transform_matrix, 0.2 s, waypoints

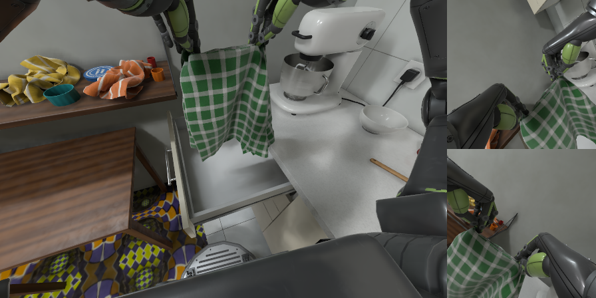R 439 -162 1250, 36 23 -91, 87 28 41, 0, tips 11 53 121, 23 55 127, 4 66 125, -12 53 120, -27 56 109. L 426 -27 1249, 36 -22 -91, -87 26 -41, 0, tips 10 -55 118, 22 -48 125, 5 -69 124, -13 -55 122, -28 -56 109. Base. Head -12 50. Camera 97 -17 1346, 63 -13 -77, -21 -98 0
right matrix: -0.348 0.868 0.355 0.439 0.933 0.281 0.226 -0.162 0.096 0.410 -0.907 1.250; gripper: 0.000; thumb: 0.011 0.053 0.121; index: 0.023 0.055 0.127; middle: 0.004 0.066 0.125; ring: -0.012 0.053 0.120; little: -0.027 0.056 0.109
left matrix: -0.326 -0.874 0.360 0.426 -0.940 0.262 -0.216 -0.027 0.095 -0.409 -0.908 1.249; gripper: 0.000; thumb: 0.010 -0.055 0.118; index: 0.022 -0.048 0.125; middle: 0.005 -0.069 0.124; ring: -0.013 -0.055 0.122; little: -0.028 -0.056 0.109
base: 0.000 0.000 0.000
head: -0.208 0.873

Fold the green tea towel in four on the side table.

right matrix: -0.347 0.869 0.353 0.439 0.933 0.282 0.223 -0.162 0.094 0.406 -0.909 1.249; thumb: 0.019 0.074 0.109; index: 0.019 0.032 0.117; middle: 0.005 0.061 0.123
left matrix: -0.329 -0.875 0.354 0.426 -0.940 0.266 -0.216 -0.027 0.095 -0.404 -0.910 1.248; thumb: 0.019 -0.069 0.109; index: 0.019 -0.031 0.117; middle: 0.005 -0.066 0.122; ring: -0.013 -0.055 0.121; little: -0.028 -0.057 0.109
base: -0.001 0.000 0.000
